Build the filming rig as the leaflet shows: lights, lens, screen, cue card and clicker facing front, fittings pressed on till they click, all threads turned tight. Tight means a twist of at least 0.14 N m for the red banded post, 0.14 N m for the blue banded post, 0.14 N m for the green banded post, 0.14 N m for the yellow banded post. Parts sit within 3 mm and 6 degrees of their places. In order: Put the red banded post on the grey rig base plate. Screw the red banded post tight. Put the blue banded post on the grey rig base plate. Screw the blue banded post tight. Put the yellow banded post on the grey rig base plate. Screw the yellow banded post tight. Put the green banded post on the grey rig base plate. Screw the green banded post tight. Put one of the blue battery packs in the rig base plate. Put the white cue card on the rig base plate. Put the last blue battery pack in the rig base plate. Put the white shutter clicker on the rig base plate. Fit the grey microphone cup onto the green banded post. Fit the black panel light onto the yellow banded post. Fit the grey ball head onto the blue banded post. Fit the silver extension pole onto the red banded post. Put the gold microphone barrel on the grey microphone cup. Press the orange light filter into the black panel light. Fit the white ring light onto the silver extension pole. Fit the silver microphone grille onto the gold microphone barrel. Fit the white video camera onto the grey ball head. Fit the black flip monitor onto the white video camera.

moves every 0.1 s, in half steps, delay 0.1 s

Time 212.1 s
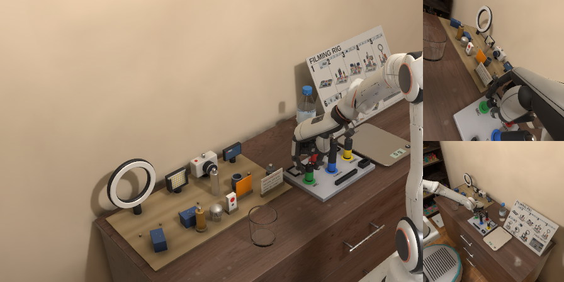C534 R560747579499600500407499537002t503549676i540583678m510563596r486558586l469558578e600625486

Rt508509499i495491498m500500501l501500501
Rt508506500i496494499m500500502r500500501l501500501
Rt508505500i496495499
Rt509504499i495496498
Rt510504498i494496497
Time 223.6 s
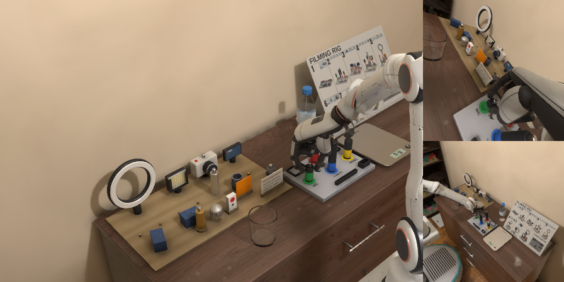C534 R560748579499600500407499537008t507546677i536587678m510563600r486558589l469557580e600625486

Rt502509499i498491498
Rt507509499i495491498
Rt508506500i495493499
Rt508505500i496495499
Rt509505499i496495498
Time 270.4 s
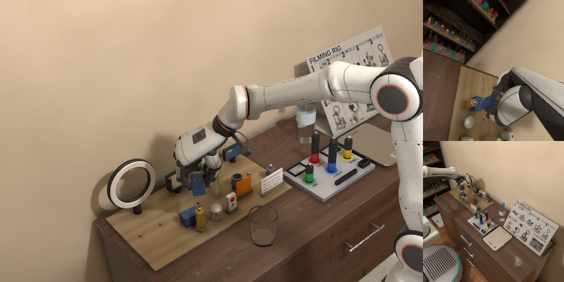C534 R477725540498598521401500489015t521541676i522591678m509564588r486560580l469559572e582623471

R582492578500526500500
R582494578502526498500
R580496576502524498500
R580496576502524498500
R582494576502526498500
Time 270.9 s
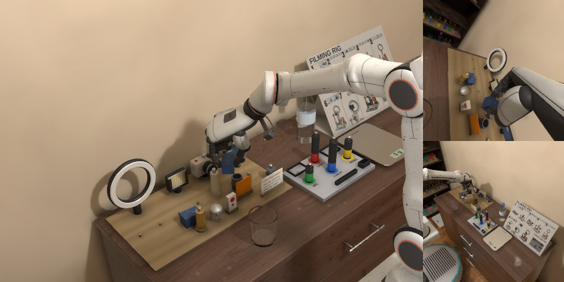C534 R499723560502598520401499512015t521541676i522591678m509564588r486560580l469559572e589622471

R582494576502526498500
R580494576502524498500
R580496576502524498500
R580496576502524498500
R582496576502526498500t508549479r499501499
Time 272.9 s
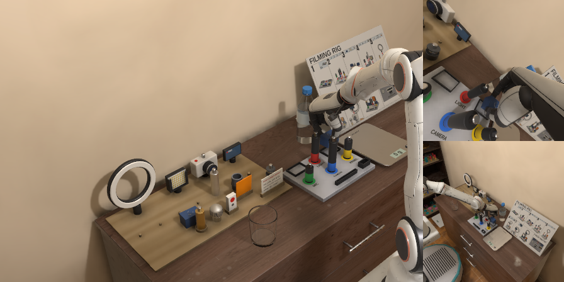C534 R580746615516598512437500578015t522541676i522591678m509564588r485561579l469559572e600629495

R500512498
hold
hold
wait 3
R498496496
hold
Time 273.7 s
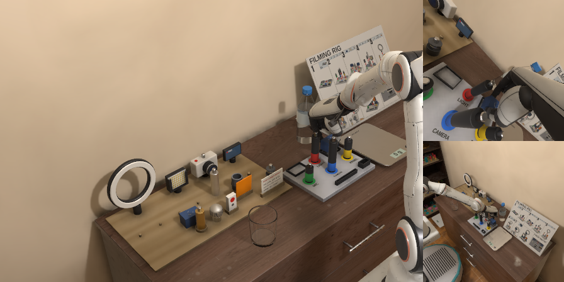C534 R580749615516598513437500578015t522541676i522591678m509564588r485561579l469559572e600630497

hold
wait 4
R500498498502502500500
R500500498502504498500
R500500498502504496500
R500502498504502496500
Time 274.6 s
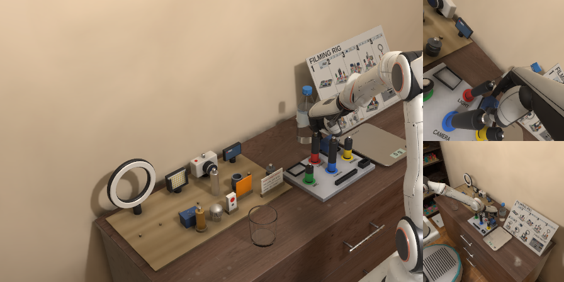C534 R580749615517598513438500579015t522541676i522591678m509564588r485561579l469559572e599630496

R502502496504502498500
R502504496502502498500
R502504498
R502506500
R502506500
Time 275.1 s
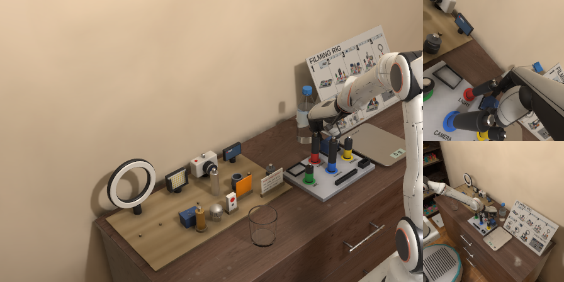C534 R580750615520597514440500580015t522541676i522591678m509564588r485561579l469559572e599630496

R500504498
hold
hold
hold
R500502498t506546481i508454479
R500510498t506544482i508455480
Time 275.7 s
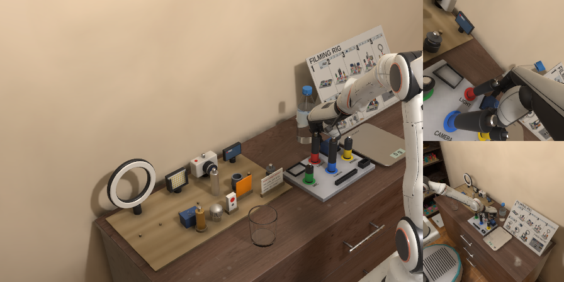C534 R580752615520597514440501580015t522541676i522591678m509564588r485561579l469559572e599630497

R502516498t506543483i508457481
R502524498t506542483i508458482
R502530498t506542484i508459483
R502532498t504541484
R502532498
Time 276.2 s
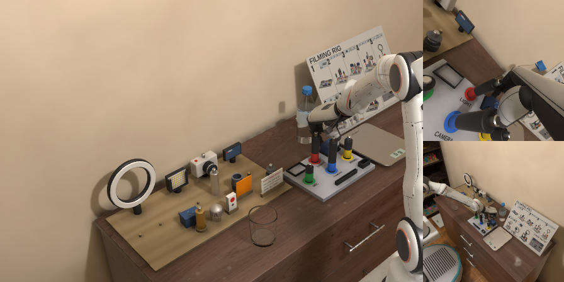C534 R580753615520597515440500580015t521541676i521591678m509564588r485561579l469559572e598630497

Rt505540485
R502532498i508460483
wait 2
R502522498
R502514498
R502504498
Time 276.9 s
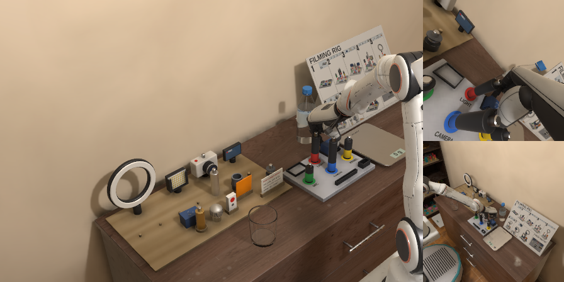C534 R580753615520597515440500580015t521541676i521591678m509564588r485561579l469559572e598630497

R502496498t503530490i505469489
R502496498t501510497i502489497
R502496498t500499500i500501500
Rt500499500i500501500
Rt500499500i500501500
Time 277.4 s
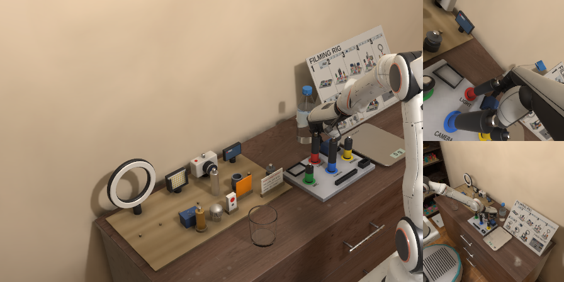C534 R580752615520597514440500580018t521539676i521593678m509564588r485561579l469559572e599630497

Rt500498500i500501500
Rt500495500i500505500m500499502r500499502l500499502
Rt500494500i500506499m500500503
Rt500496500m500498512r500497508l501497507
Ri500502500m500499512r500498506l501498505
Rm500499511l502497505
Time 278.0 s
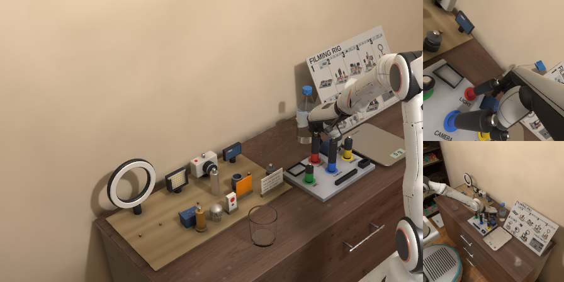C534 R581752615520597514440500580027t521533676i521599678m509563593r486559583l469557575e599630497

Rm500500503r500500503l501498504
Rt500501501i500499500m499500503r500500503
Rr500500503l501500503
Rr500500503
R500496498m500500501r500500503l501501502
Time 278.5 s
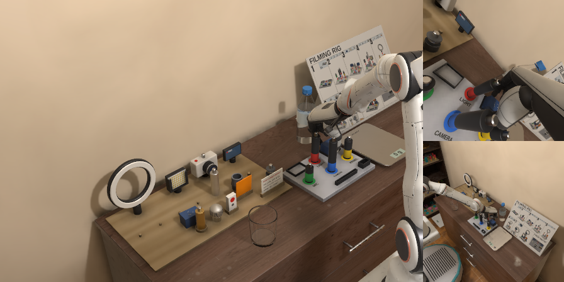C534 R580752615520597514440500580026t521533677i521600678m509561604r486558591l470554582e598630497

R500486498
R500470498i500499500r500499502l500501501
R498444496
R493422493
R482408481
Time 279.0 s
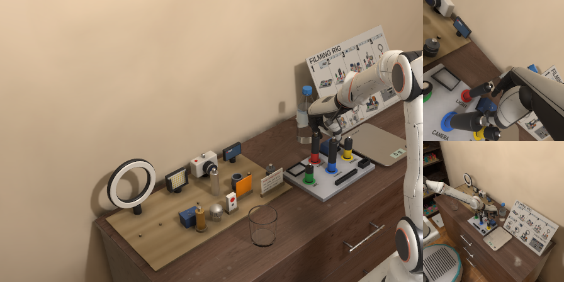C534 R580744614520597515440500580026t521534677i522600678m509561605r486557594l470555584e599628494

R467412466
R444428450500500502500
R429452435500498502500t500499500
R422482430498498502500
R420502428498498504500t500500499
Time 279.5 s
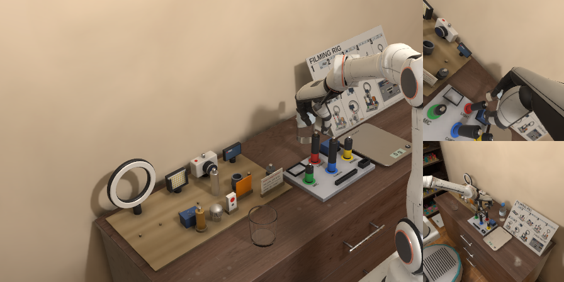C534 R567725603518597516439499579026t521533677i522600678m509561605r486557594l470555584e598623478

R418516426
R418520426500498504500t500501500
R418522428
R418524428498496504500
R420524428
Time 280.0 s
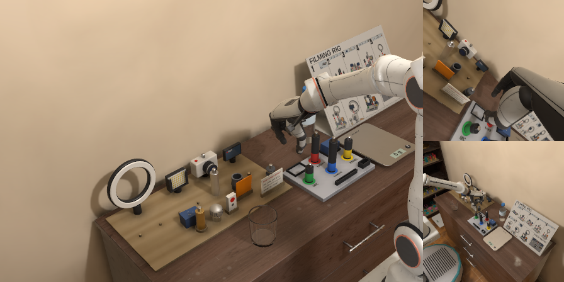C534 R544730584516597517438497578025t521534677i522600678m509561605r486557594l470555584e597620467

R422526430500498504500
R433528441
R450532454498500504500
R472532474
R491526491
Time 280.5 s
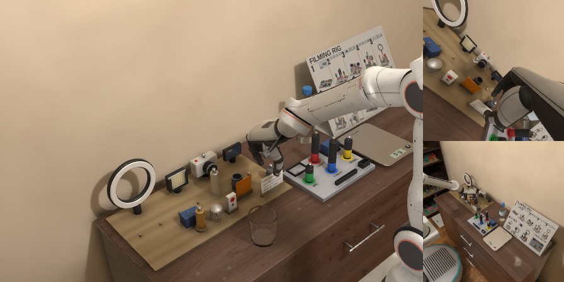C534 R526738569514598517437496578025t521534677i522600678m509561605r486557594l470555584e595620465

R500516498
hold
R502498500
hold
hold
